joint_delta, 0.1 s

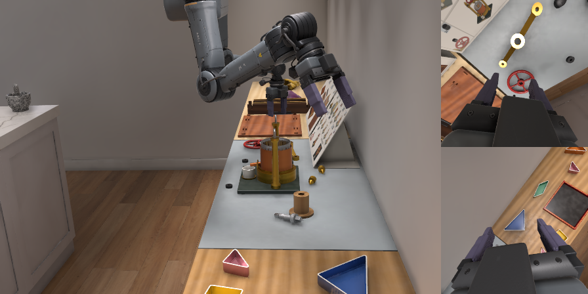R joints 4 7 39 116 14 -90 -9, 407 -597 475, 39 -38 -84, -69 -72 0, 94. L joints -6 1 55 85 -34 -81 -71, 249 531 181, 0 0 -100, -76 -65 0, 66. Torso joints 729. Base. Camera 295 -1771 758, -13 94 -30, 99 12 -5

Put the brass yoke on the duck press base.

L493509473482504520497500 B500500500
